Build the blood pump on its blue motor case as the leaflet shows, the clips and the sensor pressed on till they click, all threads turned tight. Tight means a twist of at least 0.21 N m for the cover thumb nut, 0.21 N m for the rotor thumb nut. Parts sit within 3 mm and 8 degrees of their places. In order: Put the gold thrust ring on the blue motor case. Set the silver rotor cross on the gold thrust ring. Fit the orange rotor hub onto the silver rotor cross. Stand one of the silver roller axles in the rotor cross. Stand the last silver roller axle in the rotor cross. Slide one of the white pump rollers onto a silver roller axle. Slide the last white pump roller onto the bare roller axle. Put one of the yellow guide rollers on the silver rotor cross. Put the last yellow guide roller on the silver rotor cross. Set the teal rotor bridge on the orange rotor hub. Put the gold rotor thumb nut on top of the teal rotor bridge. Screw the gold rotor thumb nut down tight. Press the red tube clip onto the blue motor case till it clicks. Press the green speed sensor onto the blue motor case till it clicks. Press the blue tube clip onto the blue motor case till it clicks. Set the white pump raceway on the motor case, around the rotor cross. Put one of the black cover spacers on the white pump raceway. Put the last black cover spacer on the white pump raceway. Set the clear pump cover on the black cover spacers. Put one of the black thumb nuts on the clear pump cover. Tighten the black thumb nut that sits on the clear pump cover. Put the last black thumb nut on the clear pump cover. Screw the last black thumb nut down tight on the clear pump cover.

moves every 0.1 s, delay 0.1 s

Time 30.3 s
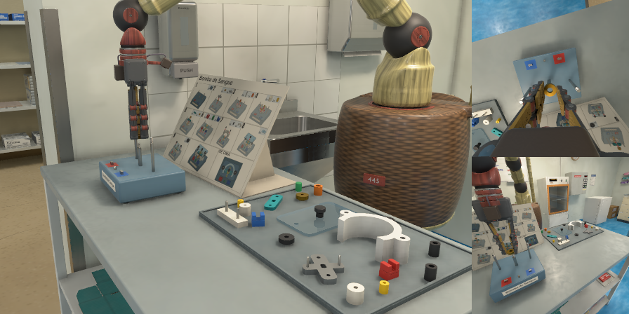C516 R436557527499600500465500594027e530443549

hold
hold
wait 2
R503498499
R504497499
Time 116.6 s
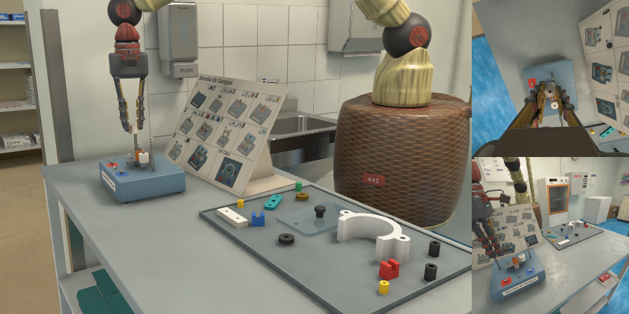C516 R431555536500600500593500536022e528445553

R502503501
hold
R502499500
hold
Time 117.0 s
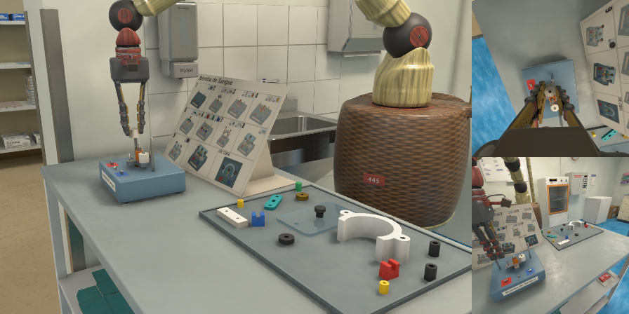C516 R431557537499600500593500536022e527446553

hold
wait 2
R502498500
R503498499
hold
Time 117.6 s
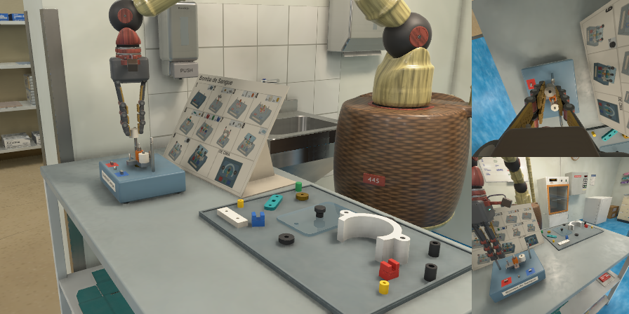C516 R431557536499600500593500536022e527446553

hold
R502497500
hold
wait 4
R504501496
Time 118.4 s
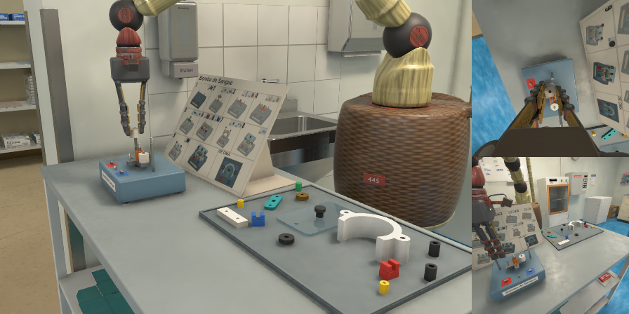C516 R432557536499600500593500536022e528445553

R505504492
R505508490
R504510492
R504510496
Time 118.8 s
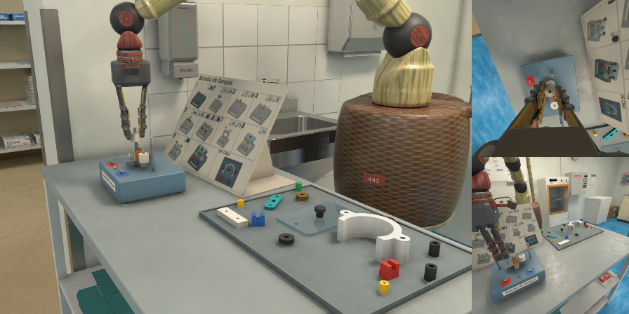C516 R433560533499600500593500536022e528446551

R503507499
R502504501
R502502501
hold
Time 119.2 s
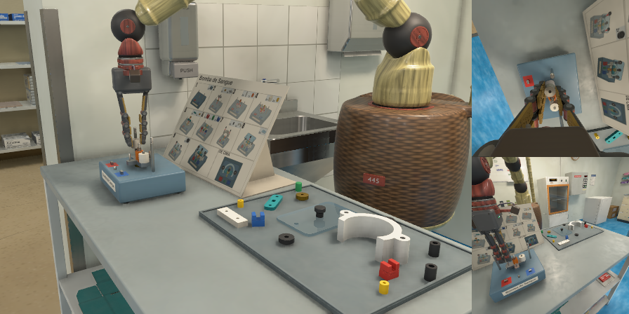C516 R433563533499600500593500536022e527447551

hold
R501498500
hold
R502499500
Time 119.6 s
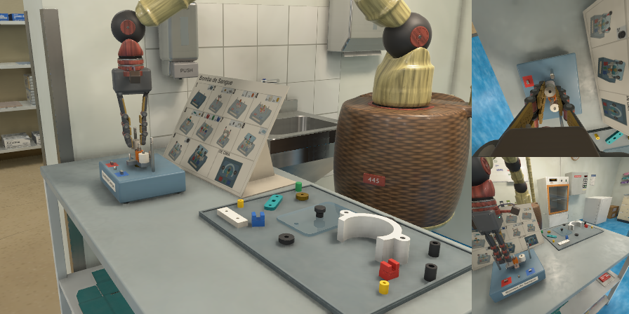C516 R433564532499600500593500536022e527448551

R502503500
R502507500
R502510500
R502510500
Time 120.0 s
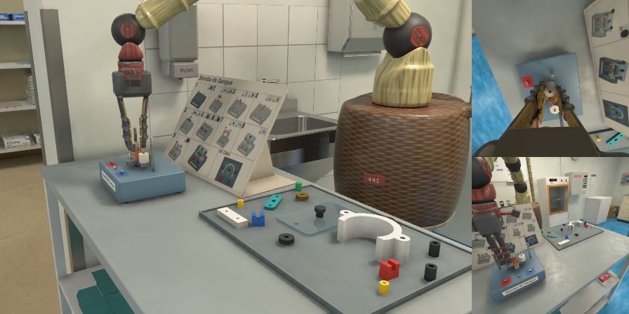C516 R433566532500600500593500536022e526449551

R502507500
R501503501
hold
hold
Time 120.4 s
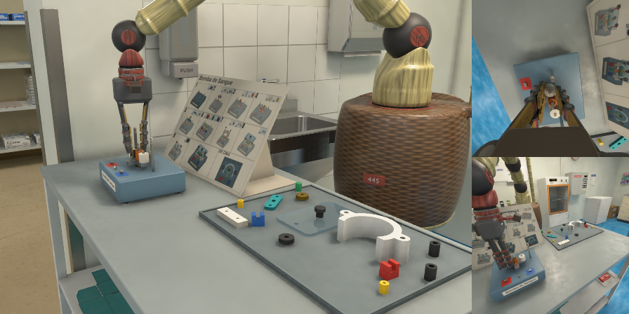C516 R433569532499600500593500536022e525451550

R502499500
hold
hold
hold
R502499500500500500515
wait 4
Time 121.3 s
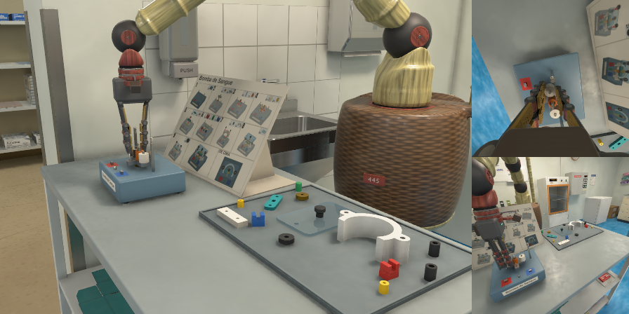C516 R433569532499600500593500536023e525451550

hold
hold
hold
hold
hold
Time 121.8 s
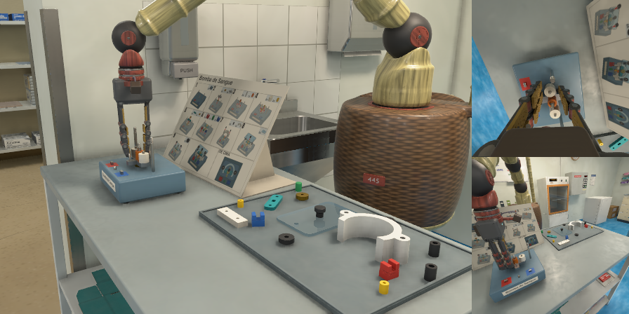C516 R433570532500600500593500536037e525451550

R501491500
R502483500
R501469500
R502459500
R503453499500499500500
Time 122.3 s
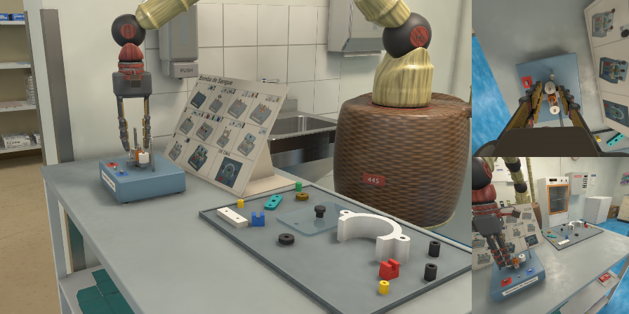C516 R433564532499600500593500536037e527448551

R507456497500498500495
R516467491500493499500
R525477484500488499500
R533489478500483500500
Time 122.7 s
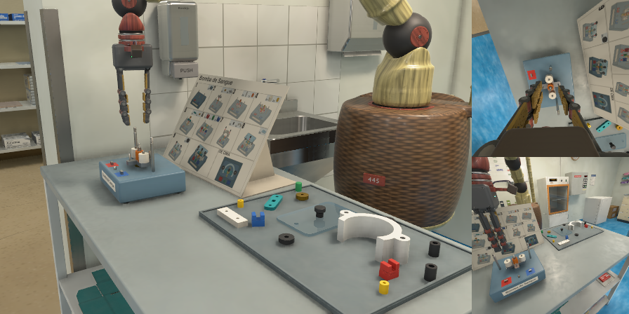C516 R436547531499600500592501540037e532438551

R538497475500481500500
R541505475500480500500
R540508475500481499500
R539511476500481499500
